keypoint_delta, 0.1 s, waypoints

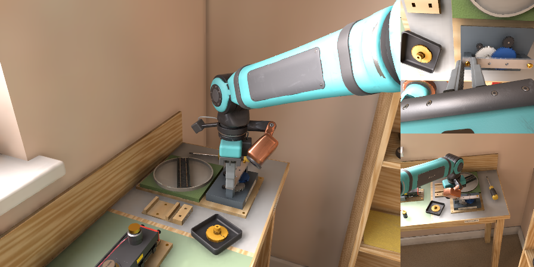R 70 419 639, 0 100 0, 16 0 99, 15. Camera 494, 0 42 91, 100 1 0

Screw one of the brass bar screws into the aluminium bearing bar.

R501500501531499510468499487
